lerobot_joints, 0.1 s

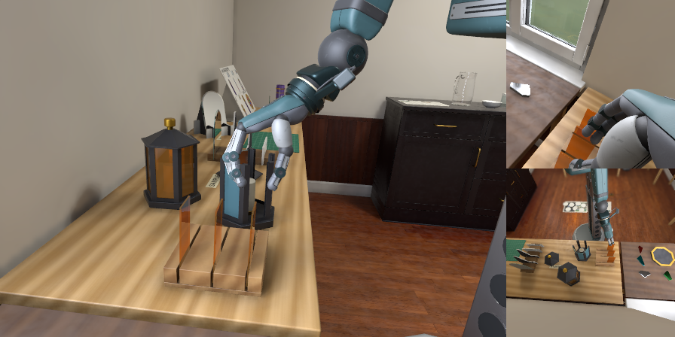R joints -96 68 93 -24 32, -41 614 932, -33 13 -93, 31 95 2, 32, tips 15 23 124, 21 70 125, 4 70 125. Torso joints 868. Base. Camera -521 743 1123, 92 -23 -33, -23 -97 5
{"j1.pos": -96.4, "j2.pos": 68.1, "j3.pos": 93.2, "j4.pos": -24.2, "j5.pos": 31.5, "grip.pos": 33, "thumb_x.pos": 14.9, "thumb_y.pos": 23.4, "thumb_z.pos": 124.0, "index_x.pos": 20.7, "index_y.pos": 70.3, "index_z.pos": 125.2, "middle_x.pos": 4.2, "middle_y.pos": 70.4, "middle_z.pos": 124.9, "t1.pos": 868.1, "forward.pos": 0.0, "left.pos": 0.0, "turn_left.pos": 0.0}

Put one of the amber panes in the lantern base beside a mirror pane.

{"j1.pos": -96.4, "j2.pos": 68.2, "j3.pos": 93.2, "j4.pos": -24.3, "j5.pos": 31.6, "grip.pos": 33, "thumb_x.pos": 14.7, "thumb_y.pos": 22.8, "thumb_z.pos": 123.6, "index_x.pos": 20.7, "index_y.pos": 70.9, "index_z.pos": 125.2, "middle_x.pos": 4.3, "middle_y.pos": 71.2, "middle_z.pos": 125.1, "t1.pos": 868.1, "forward.pos": -12.7, "left.pos": 0.0, "turn_left.pos": -0.3}
